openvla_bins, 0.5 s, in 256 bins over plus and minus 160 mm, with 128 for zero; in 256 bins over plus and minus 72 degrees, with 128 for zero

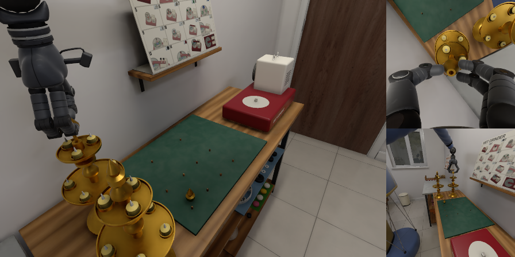R -279 -6 471, 0 82 58, 30 55 -78, 26, tips 0 -25 160, 15 24 161, -15 23 160. Base. Camera 1373, -5 -82 -57

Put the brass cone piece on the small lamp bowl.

128 133 132 128 128 128 19 128 128 128 128 128 128 128 128 128 128 128 128
